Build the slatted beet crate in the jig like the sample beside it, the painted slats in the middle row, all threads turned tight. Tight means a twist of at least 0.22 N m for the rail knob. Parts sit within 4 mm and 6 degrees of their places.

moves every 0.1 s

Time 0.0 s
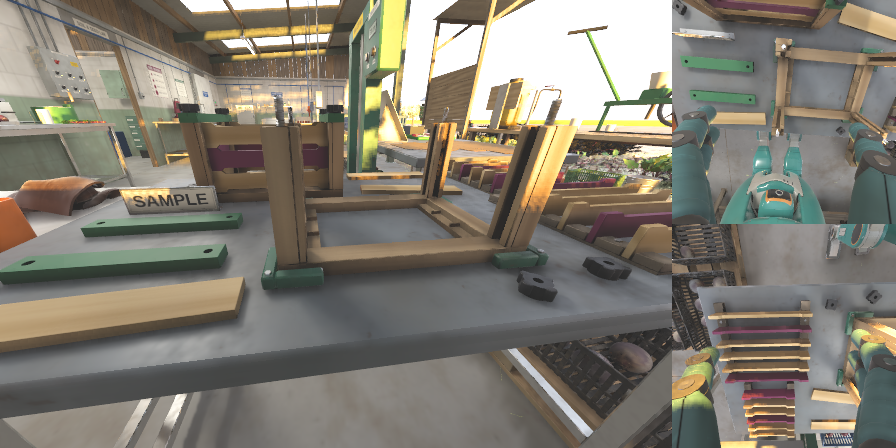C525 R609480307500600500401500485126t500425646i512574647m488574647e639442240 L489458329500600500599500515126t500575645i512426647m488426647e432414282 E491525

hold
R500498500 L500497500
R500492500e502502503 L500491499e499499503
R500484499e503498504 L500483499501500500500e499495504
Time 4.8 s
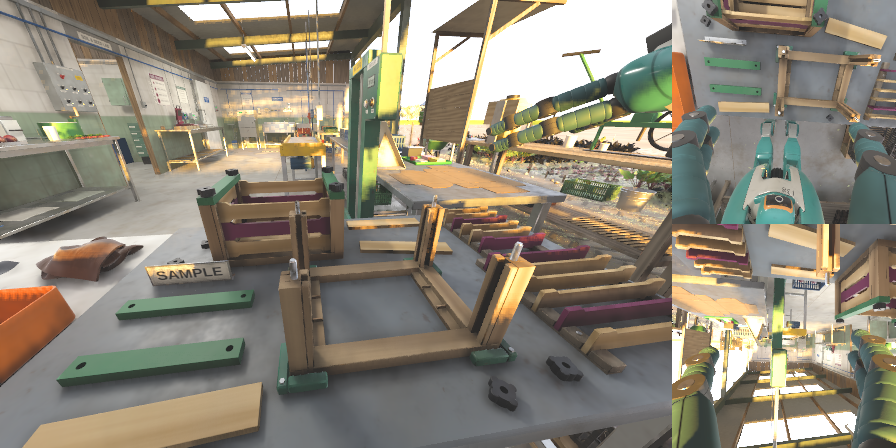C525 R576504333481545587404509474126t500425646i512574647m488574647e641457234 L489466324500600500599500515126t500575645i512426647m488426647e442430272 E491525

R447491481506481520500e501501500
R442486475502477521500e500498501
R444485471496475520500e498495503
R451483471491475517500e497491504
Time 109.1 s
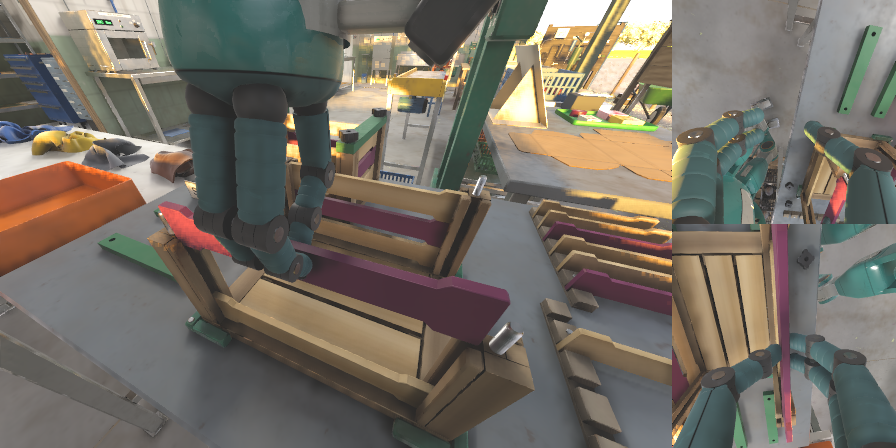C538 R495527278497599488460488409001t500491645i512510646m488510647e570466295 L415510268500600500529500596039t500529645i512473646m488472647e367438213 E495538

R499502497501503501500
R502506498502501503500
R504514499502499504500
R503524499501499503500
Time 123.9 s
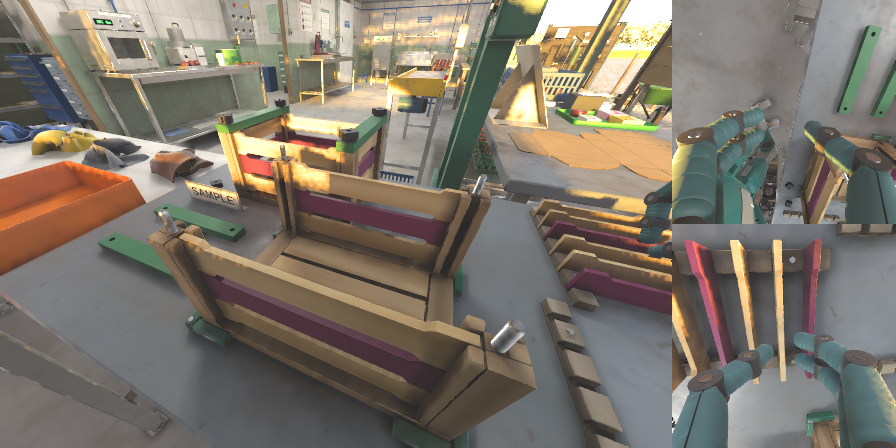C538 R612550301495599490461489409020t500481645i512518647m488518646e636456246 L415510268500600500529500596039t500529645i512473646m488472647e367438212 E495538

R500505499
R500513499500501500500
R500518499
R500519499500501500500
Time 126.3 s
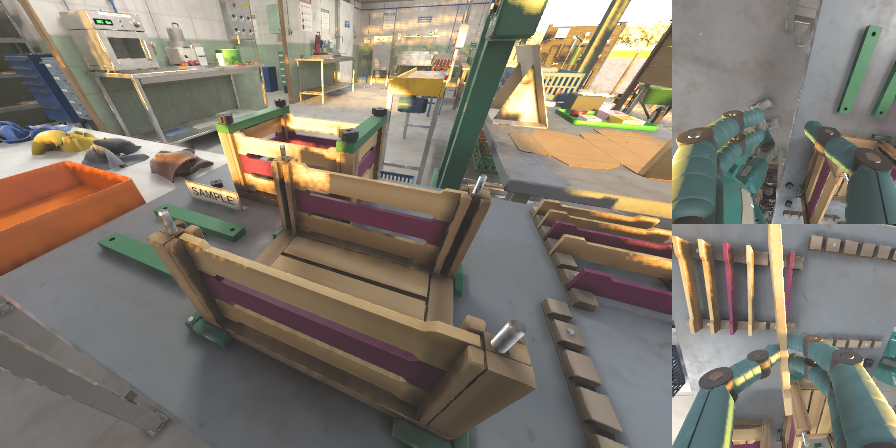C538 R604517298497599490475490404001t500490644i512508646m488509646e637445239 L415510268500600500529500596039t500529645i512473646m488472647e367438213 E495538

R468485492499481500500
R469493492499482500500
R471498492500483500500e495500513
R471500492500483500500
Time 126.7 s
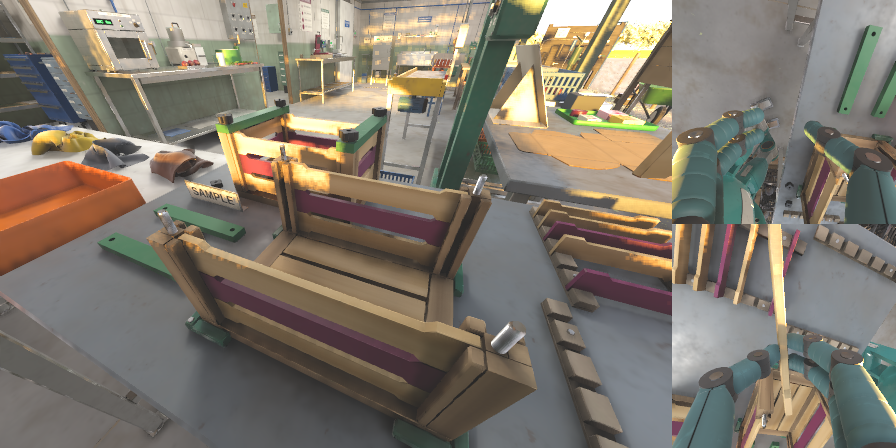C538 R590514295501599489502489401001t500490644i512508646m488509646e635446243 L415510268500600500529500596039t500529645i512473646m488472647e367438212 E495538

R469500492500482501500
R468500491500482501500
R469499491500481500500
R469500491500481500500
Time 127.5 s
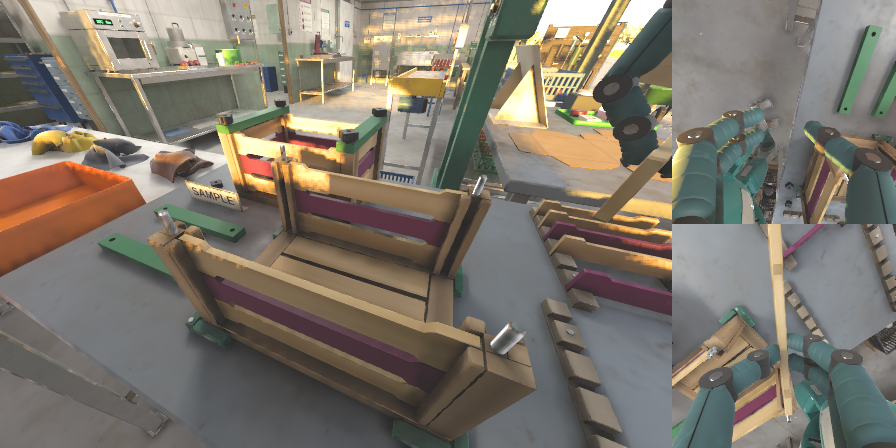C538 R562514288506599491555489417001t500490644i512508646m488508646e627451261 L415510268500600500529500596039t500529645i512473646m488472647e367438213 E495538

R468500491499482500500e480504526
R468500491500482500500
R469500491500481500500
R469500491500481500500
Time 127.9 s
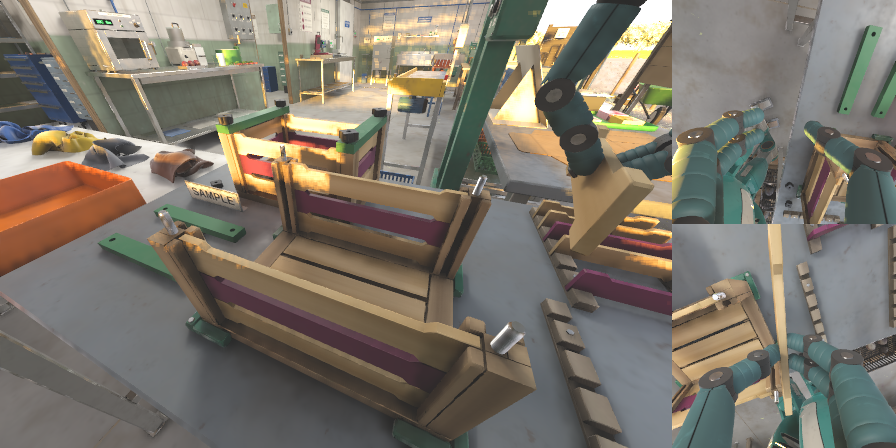C538 R548514285509599492576489437001t500490644i512508646m488508646e617454272 L415510268500600500529500596039t500529645i512473646m488472647e367438213 E495538

R468500491500482501500
R470502491500483501500
R473506492500484500500
R481506495500488500500
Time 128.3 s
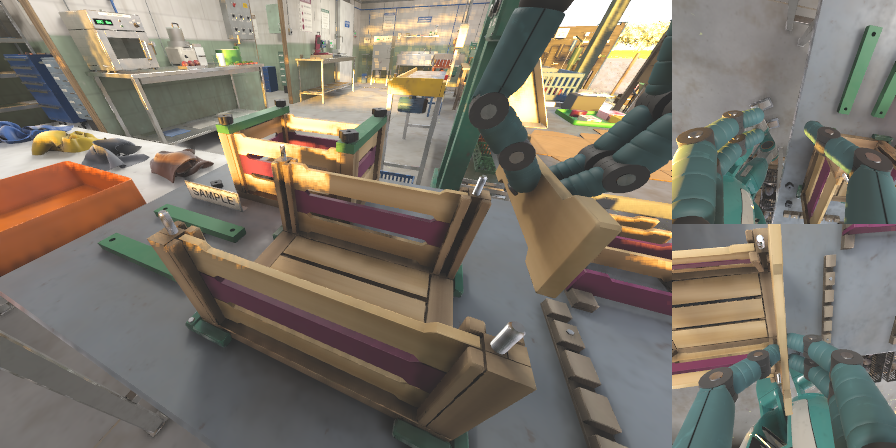C538 R536516281510599495590489458001t500490644i512508646m488508646e605457282 L415510268500600500529500596039t500529645i512473646m488472647e367438213 E495538

R491503498
hold
hold
hold
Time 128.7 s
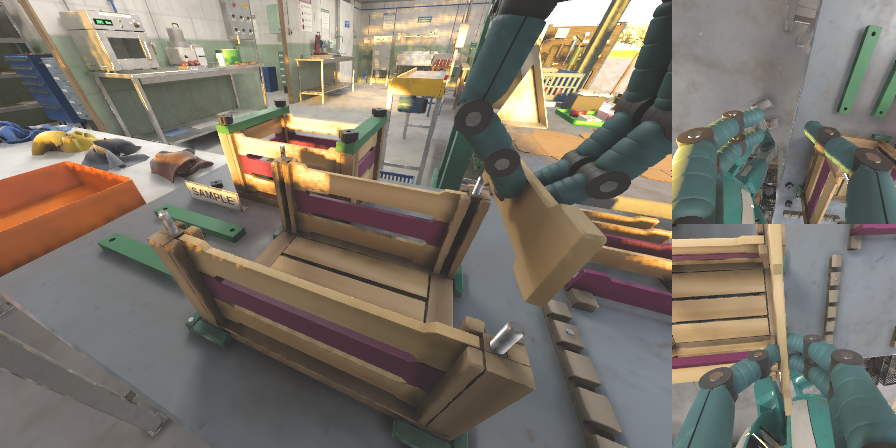C538 R535516281510599495591489460001t500490644i512508646m488508646e603458284 L415510268500600500529500596039t500529645i512473646m488472647e367438213 E495538

Rt500528483i500474485
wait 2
R501506501502501499500
R500512501505503498500
R500515500506502497500
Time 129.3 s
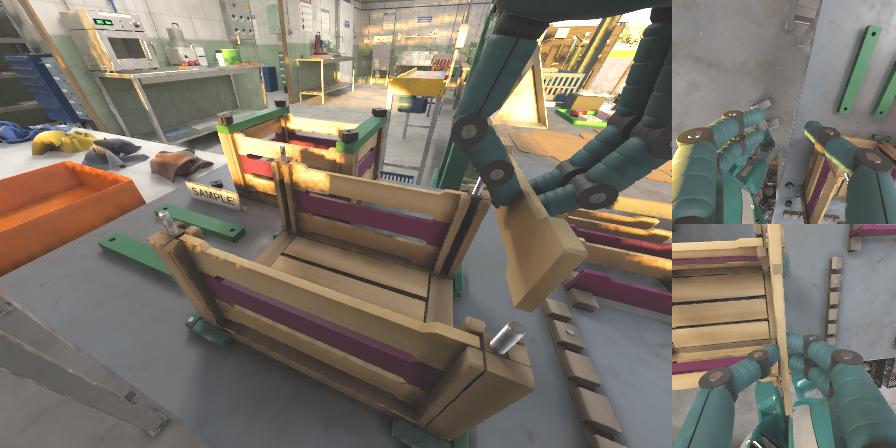C538 R535519281511599498590489457001t500490644i512508646m488508646e602459284 L415510268500600500529500596039t500529645i512473646m488472647e367438212 E495538

R500515500505501497500
R500512500503500499500
R500510500
R498508498501499500500
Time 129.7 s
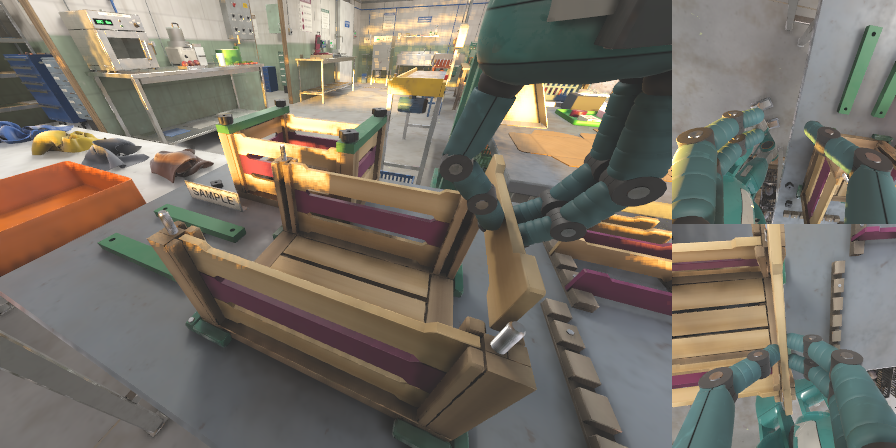C538 R535524282514599503589489456001t500490644i512508646m488508646e601462285 L415510268500600500529500596039t500529645i512473646m488472647e367438213 E495538

R497507496500498500500
R498507497
R499507499498500501500
R501504499498502501500
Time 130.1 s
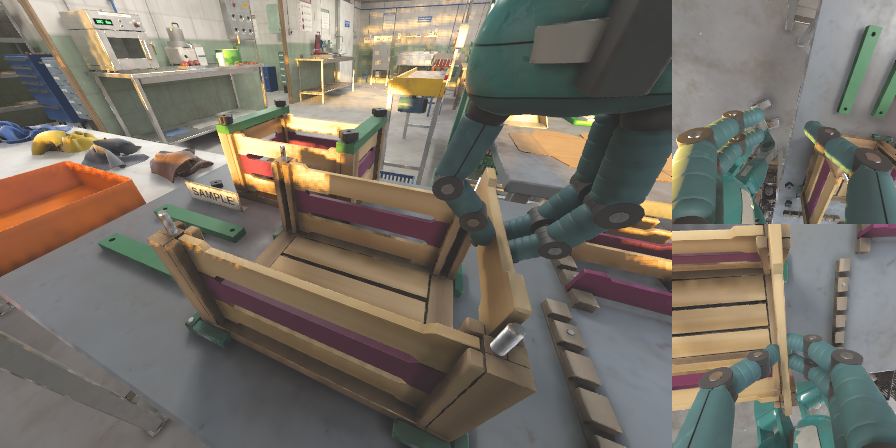C538 R534527281513599503590489458001t500490644i512508646m488508646e600464285 L415510268500600500529500596039t500529645i512473646m488472647e367438212 E495538

R502503498499504500500
R502508500496502501500
R502516503493499503500e508507496
R502526503
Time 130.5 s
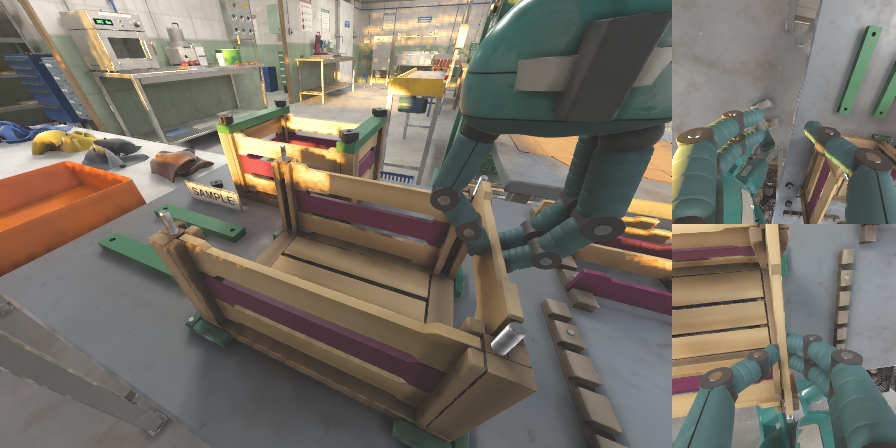C538 R535531281511599497589489457001t500490644i512508646m488508646e602466284 L415510268500600500529500596039t500529645i512473646m488472647e367438213 E495538

R501534501
R500537500
R500537500
R500536500
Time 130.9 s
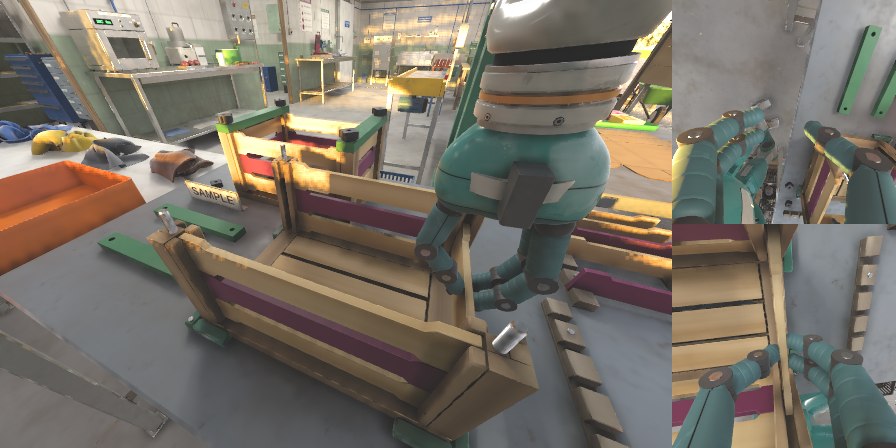C538 R535546282511599495590488457001t500490644i512508646m488508646e602475284 L415510268500600500529500596039t500529645i512473646m488472647e367438212 E495538

R500534500t500522489i500480490m500483491
R500527500t500508497i500493497m500494497
R500518500t500499500i500501500m500501500
R500509500t500498500i500502500m500502500
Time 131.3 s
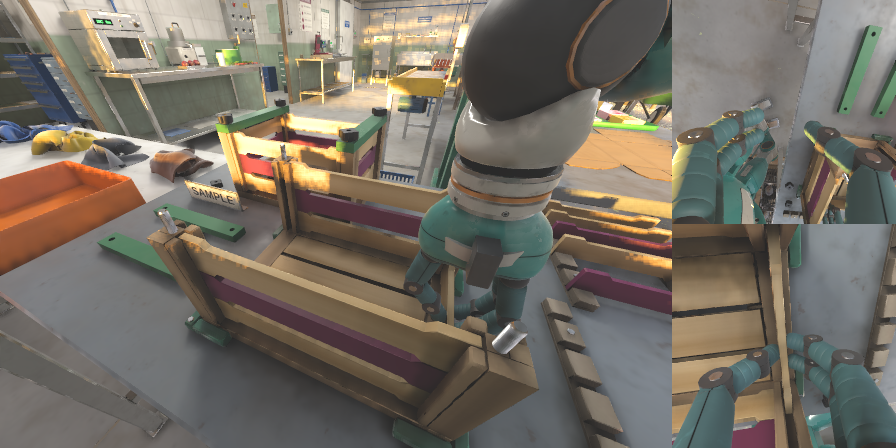C538 R535558282511599496589489457004t500488645i512509647m488510646e601482283 L415510268500600500529500596039t500529645i512473646m488472647e367438212 E495538

Rt500497500i500503500m500503500
Rt500496500i500504500m500504500
Rt500495500i500507500m500505500
Rt500497500i500505500
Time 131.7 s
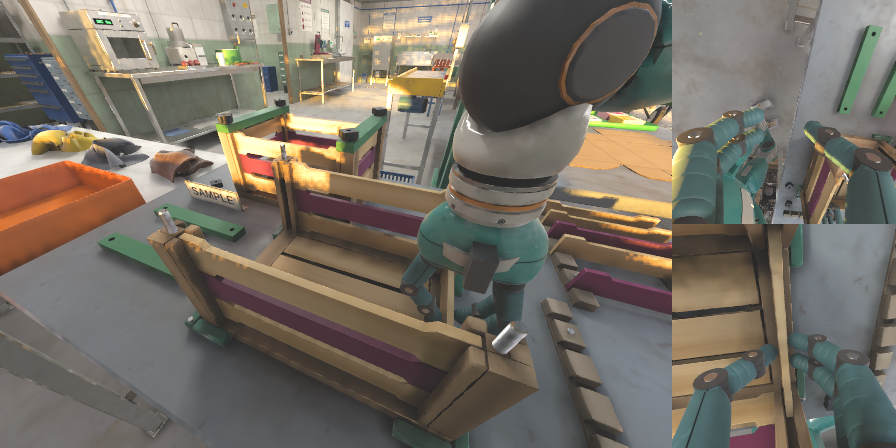C538 R535559282511599496590489457011t500485645i512512647m488513646e601483283 L415510268500600500529500596039t500529645i512473646m488472647e367438212 E495538

Rm500503500
R501492500
R502478500t500499500i500501500
R512474502500507500500t500498500i500502500m500502500
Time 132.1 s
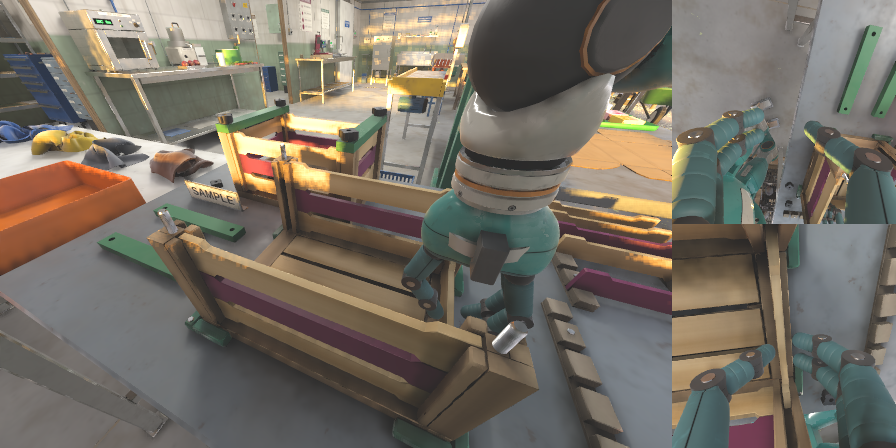C538 R535555281510599496590489457017t500482645i512517647m488517646e602480283 L415510268500600500529500596039t500529645i512473646m488472647e367438212 E495538

R531480505500518500500e530478485
R545490506500526500500e542479474
R551496506499529500500e543481467
R551500507499529500500
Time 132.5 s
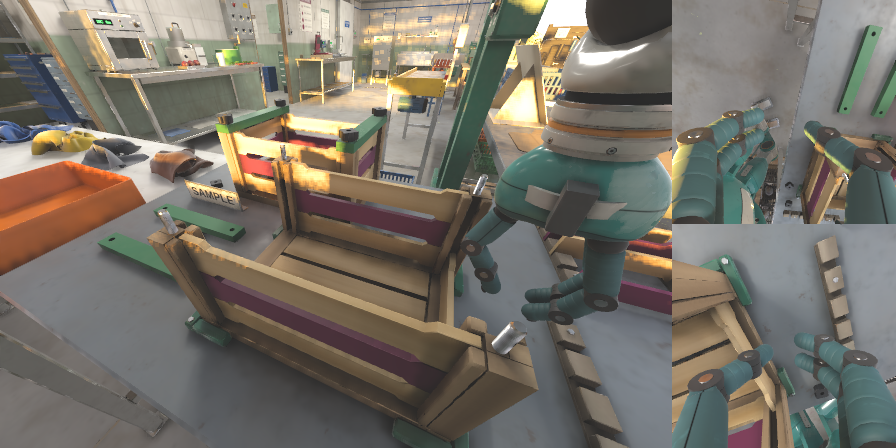C538 R553549283508599493570489429020t500481645i512518647m488518646e617472272 L415510268500600500529500596039t500529645i512473646m488472647e367438212 E495538

R551501508500530500500
R552501507500530500500
R552500507500530500500
R552500507500529500500
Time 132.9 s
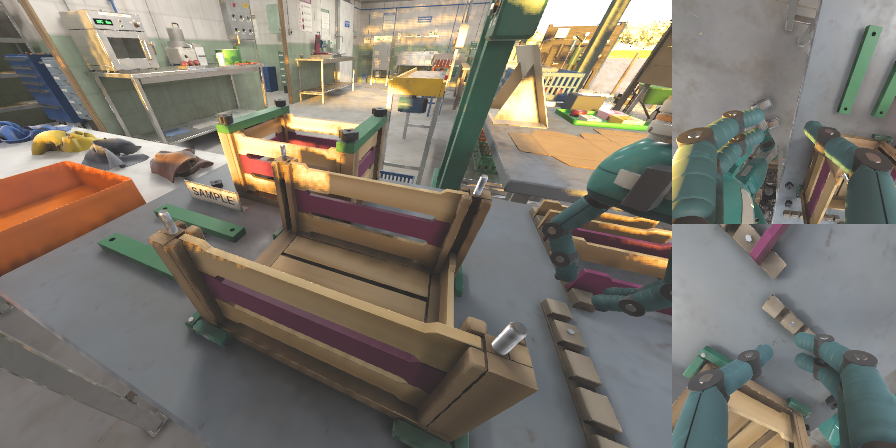C538 R575549286504599490531489406020t500481645i512518647m488518646e631464256 L415510268500600500529500596039t500529645i512473646m488472647e367438212 E495538

R552500507500529500500
R552500507500530500500
R552500507500530500500
R549501507500528500500
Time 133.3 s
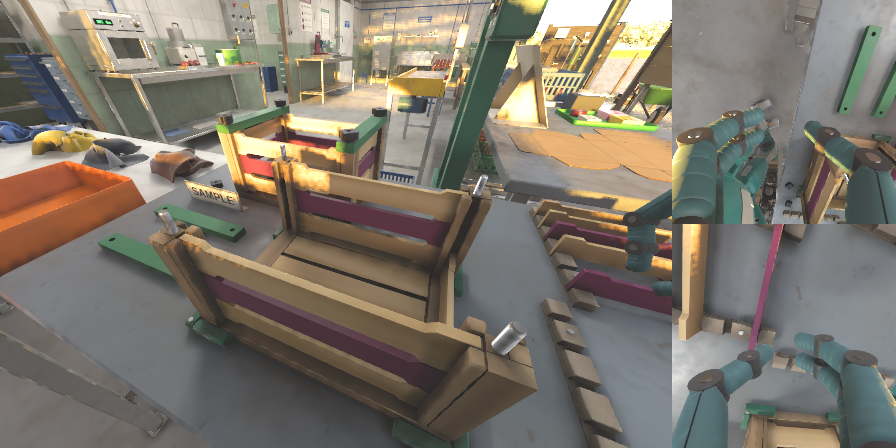C538 R598549288499599489486489402020t500481645i512518647m488518646e637455242 L415510268500600500529500596039t500529645i512473646m488472647e367438212 E495538

R544501506500525500500
R532501504500518500500
R515501501
hold
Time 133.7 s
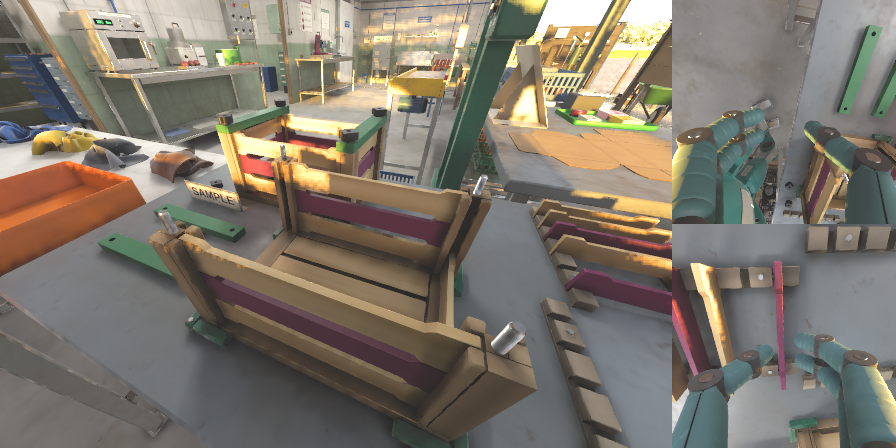C538 R612549290496599490461489409020t500481645i512518647m488518646e639452238 L415510268500600500529500596039t500529645i512473646m488472647e367438212 E495538

R499500500
hold
R499504500500500500500
R498513500500501500500
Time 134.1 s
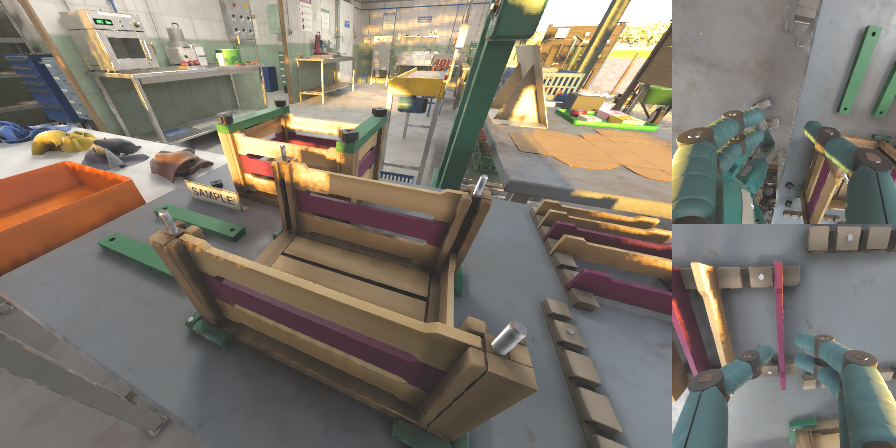C538 R612550290496599490461489408020t500481645i512518647m488518646e639453238 L415510268500600500529500596039t500529645i512473646m488472647e367438213 E495538

R498520499
R499521499500501500500e498508508
R500519500t500504500i500495500m500496500
R499517501
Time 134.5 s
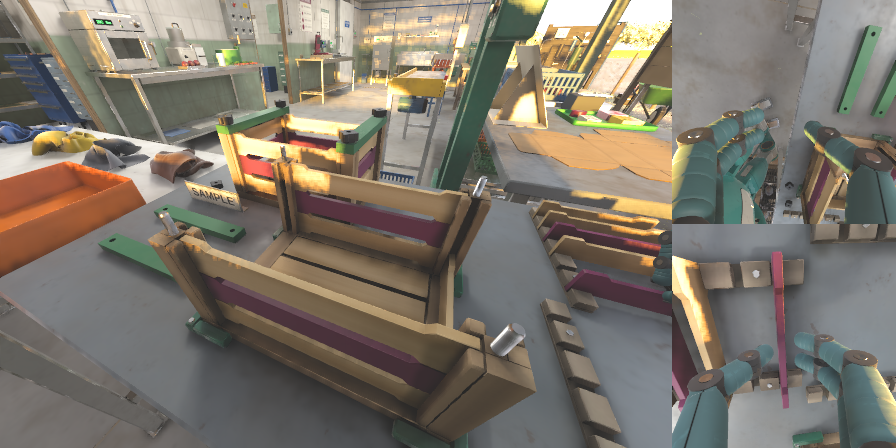C538 R611559290495599490460489409019t500481645i512517647m488518646e638457241 L415511268500600500529500596039t500529645i512473646m488472647e367438212 E495538

R500514499t500504500i500495500m500496500
Rt500504500i500495500m500496500
Rt500504500i500495500m500496500
Rt500504500i500495500m500496500
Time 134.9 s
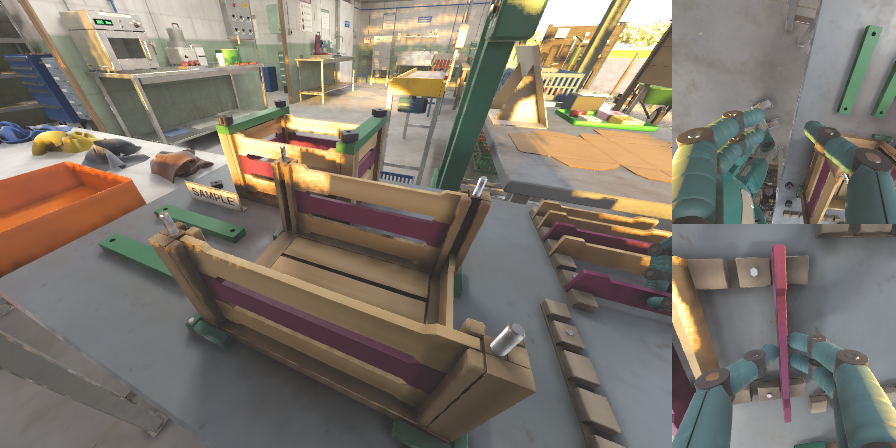C538 R611562290496599490460489409008t500487645i512511647m488513646e638459242 L415511268500600500529500596039t500529645i512473646m488472647e367438213 E495538

Rt500504500i500494500m500495500
Rt500499500i500499499m500495500
Rt500501500i500498499m500499500
R500494500t500514494i500489495m500492496
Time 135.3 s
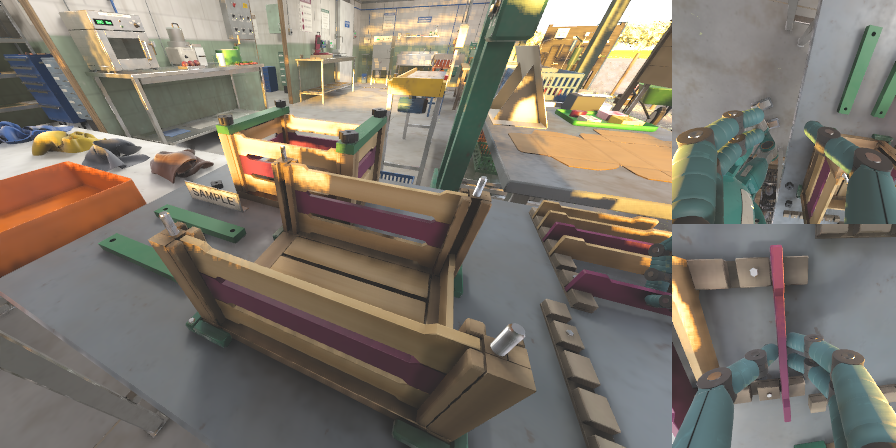C538 R611562290496599490460489409006t500486646i512509647m488509647e638459242 L415511268500600500529500596039t500529645i512473646m488472647e367438213 E495538

R500482500t500526486i500481491m500484491
R500470501t500531480i500475486m500477487
R500462501
R500455500t500529482
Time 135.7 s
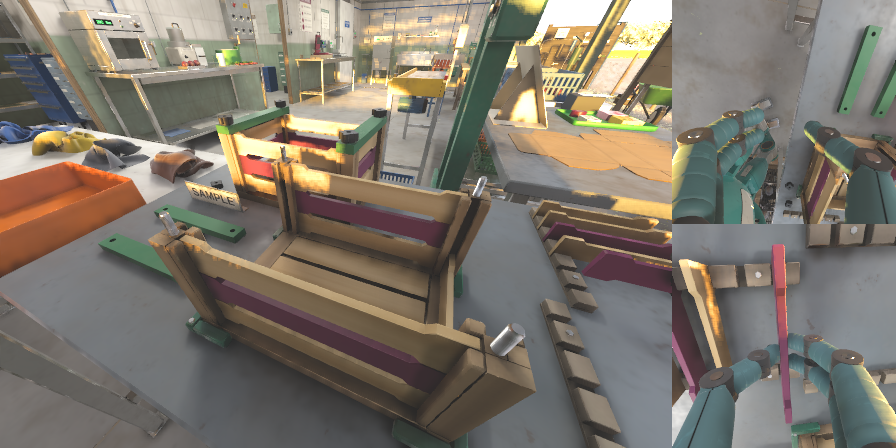C538 R611551290496599491460490409001t500490645i512508646m488509646e639453238 L415511268500600500529500596039t500529645i512473646m488472647e367438213 E495538

R500449500i500475487
R498446500499498500500
R494446500499496500500
R486453499500492500500
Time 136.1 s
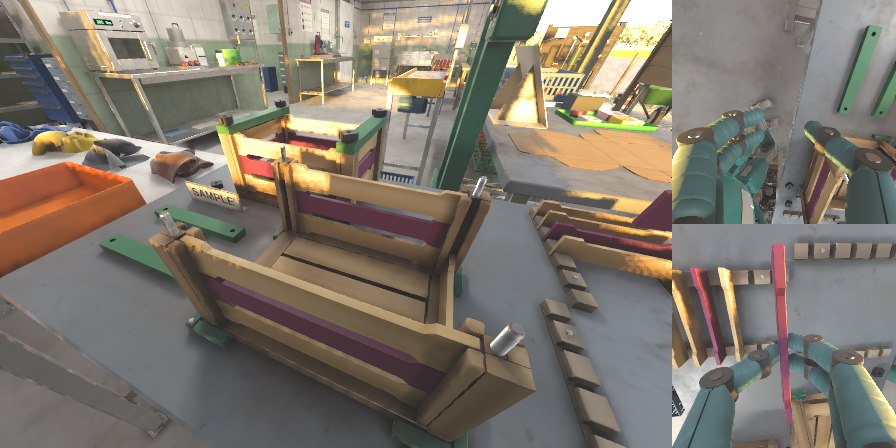C538 R610527290496599490462489408001t500490645i512508646m488509646e638443231 L415511268500600500529500596039t500529645i512473646m488472647e367438213 E495538

R477463498500486500500
R471475498500482500500
R469486498499481500500
R470493498499482500500
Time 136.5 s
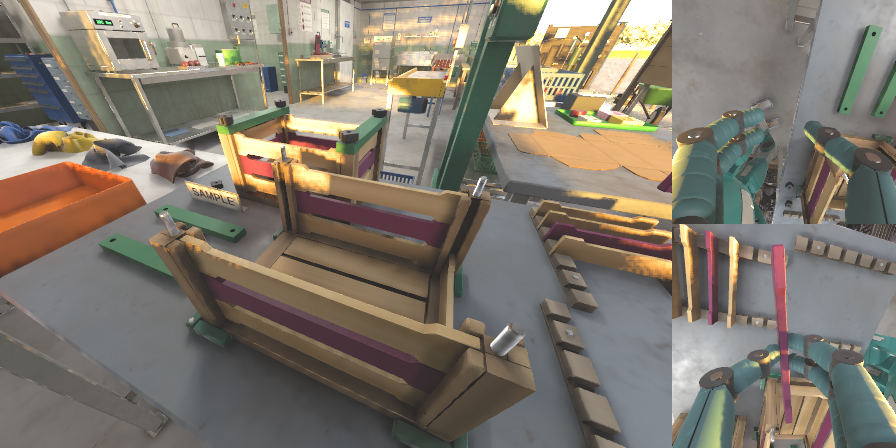C538 R598516289499599489486489402001t500490645i512508646m488509646e638443234 L415511268500600500529500596039t500529645i512473646m488472647e367438213 E495538

R471497498500483500500
R471499498500483501500
R470500497500482501500
R469500497500482500500e493508523
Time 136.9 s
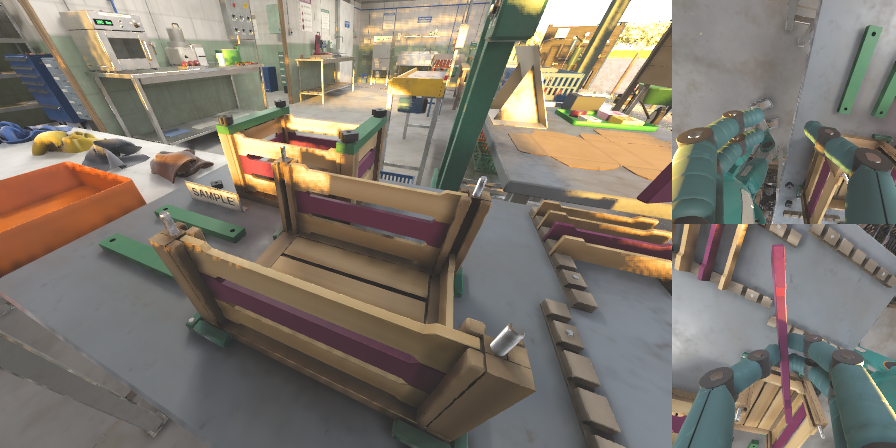C538 R585515288501599489512489401001t500490645i512508646m488509646e636447242 L415511268500600500529500596039t500529645i512473646m488472647e367438213 E495538

R469500498500481500500e491508525
R469500498500481500500e489507526
R469499497500482501500e488508525
R469501496500482501500
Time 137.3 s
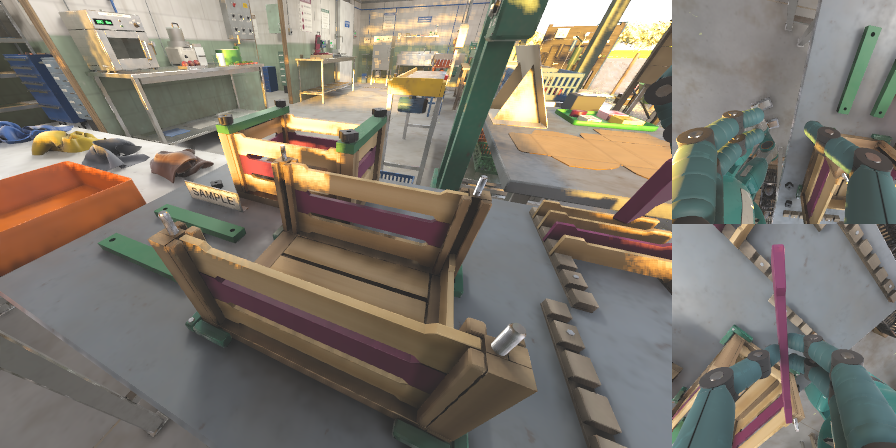C538 R574514288504599490536489408001t500490645i512508646m488509646e631450253 L415510268500600500529500596039t500529645i512473646m488472647e367438212 E495538

R469500497500481500500
R469499498500481500500
R469500498500482500500
R469500497500482500500
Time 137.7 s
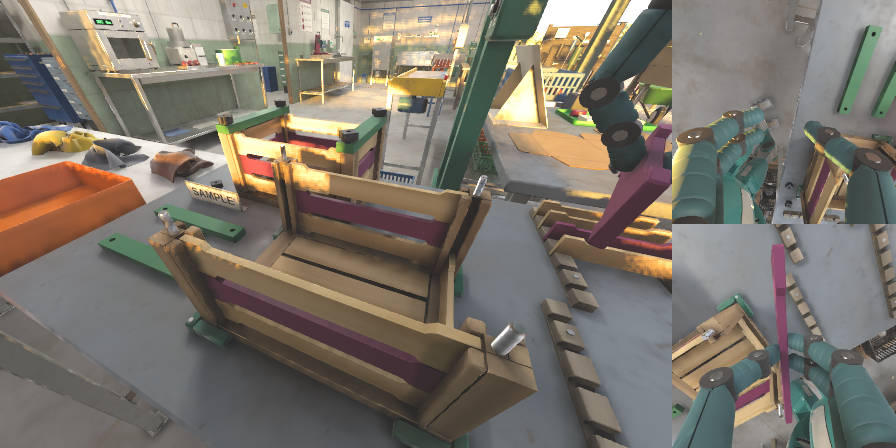C538 R558515287507599491564489424001t500490645i512508646m488509646e624455266 L415510268500600500529500596039t500529645i512473646m488472647e367438213 E495538

R469500497500482501500
R469500497500481501500
R469500497500481500500
R471502497500483500500
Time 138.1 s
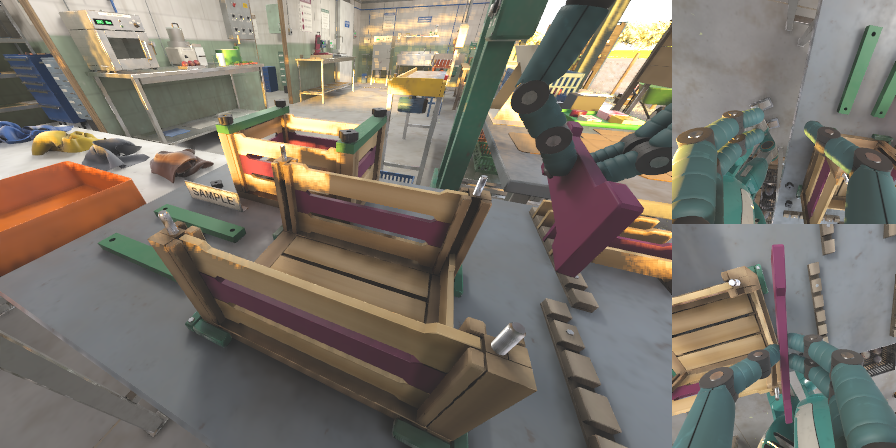C538 R545515286509599494583489445001t500490645i512508646m488509646e612458277 L415510268500600500529500596039t500529645i512473646m488472647e367438213 E495538

R474506498500484500500
R481506498500488500500
hold
R499501500
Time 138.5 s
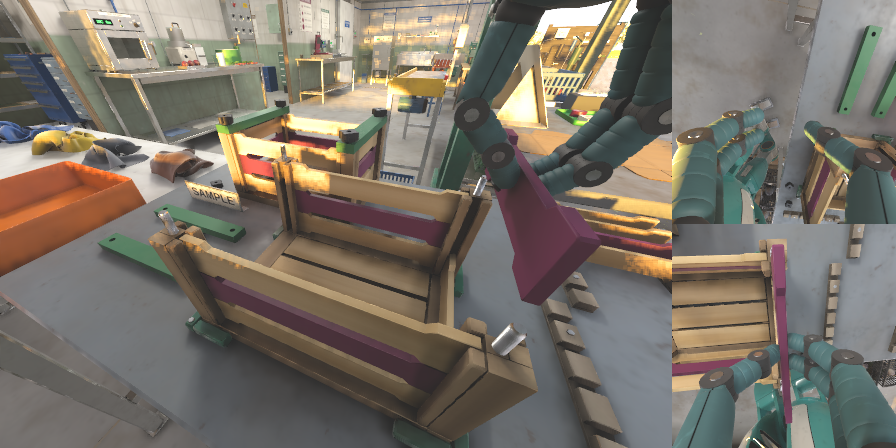C538 R536516285510599495591489460001t500490645i512508646m488509646e604461283 L415511268500600500529500596039t500529645i512473646m488472647e367438213 E495538

hold
hold
hold
R499505499502501500500
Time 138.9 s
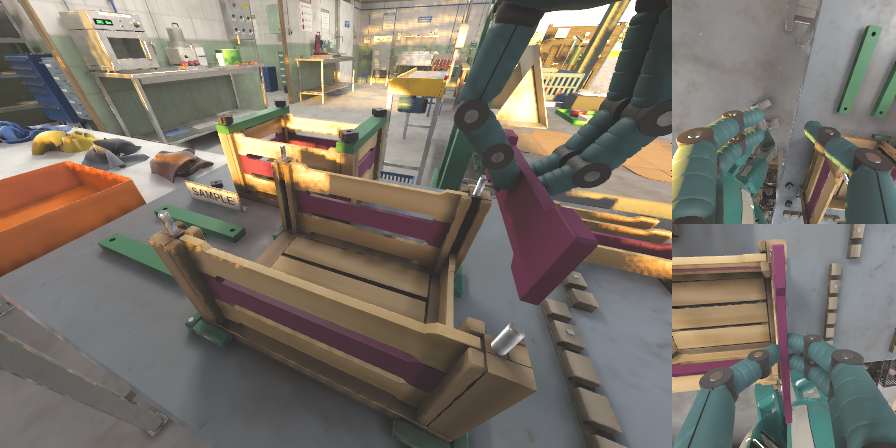C538 R537517285510599495591489460001t500490645i512508646m488509646e605461283 L415510268500600500529500596039t500529645i512473646m488472647e367438212 E495538

R499511499504501499500
R500514499505501498500e496503503
R500513499505500498500
R499511499503500499500
